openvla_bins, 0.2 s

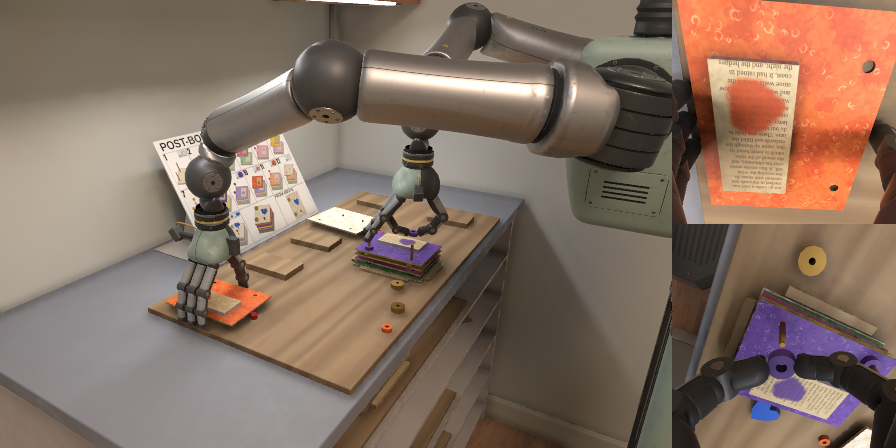R 155 23 1045, -1 93 37, -100 -2 2, 15, tips 0 -18 128, 23 91 138, 0 14 130, -23 91 138. L -217 138 954, -1 93 37, 49 -32 81, 123, tips 0 71 145, 23 -69 147, 0 -70 147, -23 -69 146. Base. Camera 1373, 1 -93 -37

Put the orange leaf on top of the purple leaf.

128 134 130 128 128 128 0 128 128 128 128 128 128 128 128 128 128 128 128 128 128 128 128 128 128 248 128 128 128 128 128 128 128 128 128 128 128 128 128 128 128
